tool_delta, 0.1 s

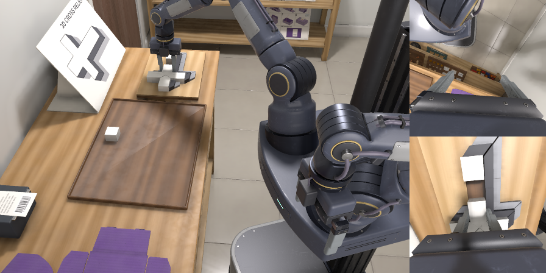R -154 882 1311, 0 100 0, 100 0 -9, 38. L 199 633 434, 0 100 0, 26 0 -97, 110. Base. Camera 930, -1 69 72, 100 1 0

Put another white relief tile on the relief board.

R500499501500500500510 L500500500 B500500500
